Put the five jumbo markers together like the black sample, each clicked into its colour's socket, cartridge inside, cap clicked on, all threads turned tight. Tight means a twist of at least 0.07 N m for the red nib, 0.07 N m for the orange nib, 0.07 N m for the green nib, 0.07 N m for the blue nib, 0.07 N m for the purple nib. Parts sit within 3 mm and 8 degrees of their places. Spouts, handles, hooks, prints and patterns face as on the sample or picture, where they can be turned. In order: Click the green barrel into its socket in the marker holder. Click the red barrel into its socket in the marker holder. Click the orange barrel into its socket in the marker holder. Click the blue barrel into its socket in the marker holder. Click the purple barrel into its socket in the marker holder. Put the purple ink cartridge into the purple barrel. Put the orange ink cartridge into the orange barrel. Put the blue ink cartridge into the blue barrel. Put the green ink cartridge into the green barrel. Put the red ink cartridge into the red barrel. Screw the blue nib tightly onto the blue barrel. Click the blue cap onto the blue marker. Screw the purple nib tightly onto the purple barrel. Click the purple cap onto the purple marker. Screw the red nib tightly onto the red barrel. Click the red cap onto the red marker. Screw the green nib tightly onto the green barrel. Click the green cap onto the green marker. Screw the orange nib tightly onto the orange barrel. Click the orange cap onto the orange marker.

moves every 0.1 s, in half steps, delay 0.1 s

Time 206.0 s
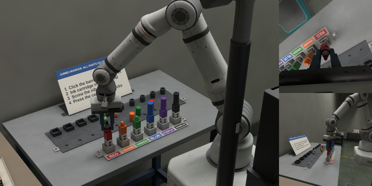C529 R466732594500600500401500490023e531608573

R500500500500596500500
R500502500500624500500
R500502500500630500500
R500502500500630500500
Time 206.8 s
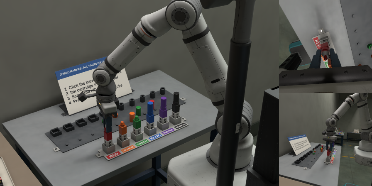C529 R467732594500600500488500599023e531608573

R500502500500630500500
R499502499500630500500
R497502500499630501500
R499502501499630501500
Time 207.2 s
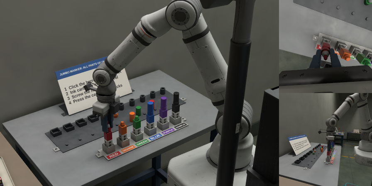C529 R467732594501600501570499571023e530608573

R499502501499630501500
R500502500499632501500
R499502499500632503500
R499502499500630503500
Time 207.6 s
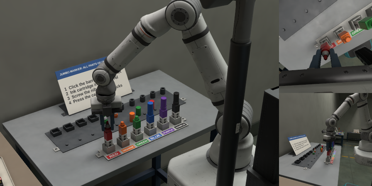C529 R467732594501600500600499501023e530609573

R497502500500630503500
R499502501499630501500
R499502501501630501500
R499502501501630501500
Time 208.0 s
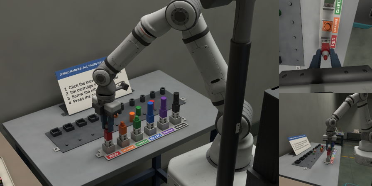C529 R467732593501600500563499422023e530609573

R499502501501622501500
R499502501501582501500
hold
hold
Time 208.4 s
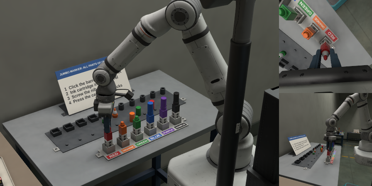C529 R467732593501600500488500401023e530609573

hold
R499502501500500500510
R499502501500500500507
hold
